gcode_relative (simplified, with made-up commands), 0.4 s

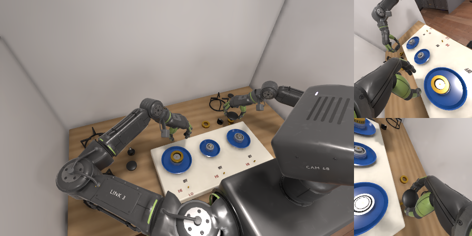R 470 -235 119, 0 0 -100, 70 71 0, 53, tips 15 13 124, 24 81 125, 6 81 125, -10 43 56, -22 42 51. L 405 102 167, 0 -1 -100, 4 100 -1, 47, tips 15 -16 124, 23 -78 126, 6 -78 125, -10 -40 66, -21 -39 60. Base. Camera -8 299 799, 61 -27 -74, -37 -93 3

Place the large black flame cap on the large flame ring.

T1 G91 G1 X-29.6 Y91.3 Z17.1 A0.0 B0.0 C0.0 S38.6
T2 G91 G1 X31.9 Y90.8 Z7.3 A0.0 B-0.3 C10.8 S47.2
